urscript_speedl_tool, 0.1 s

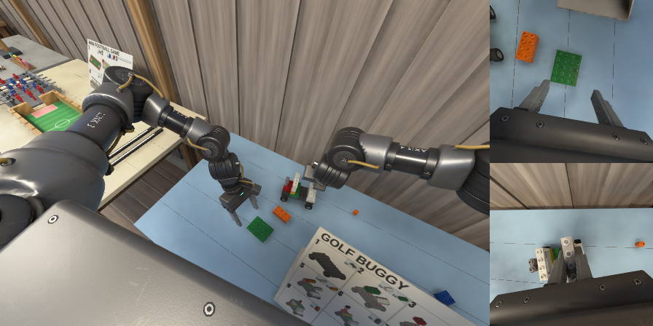R 255 582 399, 17 87 47, 94 0 -34, 15. L 7 638 293, 32 90 -30, -68 0 -73, 74. Base. Camera 717, 0 78 63, 100 0 0

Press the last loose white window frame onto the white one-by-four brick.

speedl(in_tool([0.000, 0.000, 0.000, 0.00, 0.00, 0.00]), a=5) # right
rq_move(255) # right
speedl(in_tool([0.000, 0.000, 0.000, 0.00, 0.00, 0.00]), a=5) # left
rq_move(84) # left
set_base([0.000, 0.000, 0.00])
